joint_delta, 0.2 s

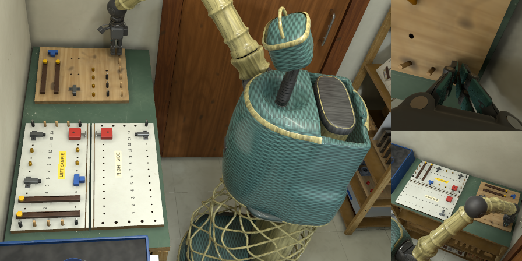R joints 142 23 -24 96 -4 -41 -39, 682 -615 51, 0 0 -100, 16 -99 0, 8. Torso joints 579. Base. Camera 479 1203 1472, -9 -69 -72, -99 -1 14

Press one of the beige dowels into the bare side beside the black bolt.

R519492494501499481501492 B500500500
